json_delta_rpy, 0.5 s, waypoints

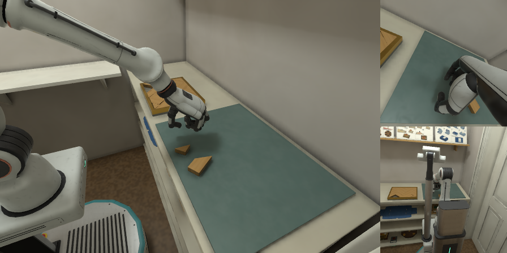R 600 18 895, -5 10 -99, 96 -28 -8, 27, tips 24 33 155, 23 100 157, 9 62 105, -14 57 94, -30 56 85. Base. Camera 398 -493 1326, 31 73 -61, 92 -39 0

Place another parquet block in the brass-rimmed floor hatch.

{"arm": {"position": {"x": -11.2, "y": -130.9, "z": -0.1}, "rotation": {"roll": -5.3, "pitch": -2.2, "yaw": -33.2}, "grip": 0.20, "thumb": {"thumb_x": 0.0, "thumb_y": 0.1, "thumb_z": 0.0}, "index": {"index_x": 0.3, "index_y": 0.5, "index_z": 0.0}, "middle": {"middle_x": 0.0, "middle_y": -0.2, "middle_z": -0.1}, "ring": {"ring_x": 0.0, "ring_y": 0.1, "ring_z": -0.8}, "little": {"little_x": 0.0, "little_y": 0.0, "little_z": -0.2}}, "base": {"forward": 0.1, "left": -0.1, "turn_left": 0.0}}
